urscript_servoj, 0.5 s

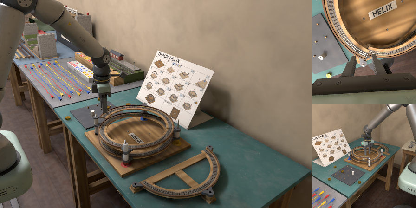R joints -9 21 3 115 -2 44 29, 481 82 146, -1 0 -100, -30 -95 1, 39. Torso joints 512. Base. Camera 37 -886 691, 53 72 -45, 81 -59 3
servoj([-0.1485, 0.3732, 0.0436, 2.0021, -0.0275, 0.7735, 0.5100])
rq_move(165)
set_torso([0.512])
set_base([0.000, 0.000, 0.0000])

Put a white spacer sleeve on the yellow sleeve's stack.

servoj([-0.3840, 0.5193, 0.0826, 1.7948, -0.0512, 0.8357, 0.7626])
